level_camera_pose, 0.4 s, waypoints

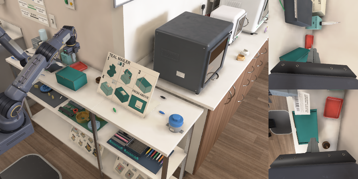R -434 880 1467, -3 100 7, 57 -4 82, 0. L -597 928 1519, 50 46 74, 34 -88 32, 0. Base. Camera 1937, 0 62 79, 100 1 0
R392720617497600507557496582000 L351732630550546574534412532000 B500500500

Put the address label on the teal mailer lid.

L370734615550547573527412538000
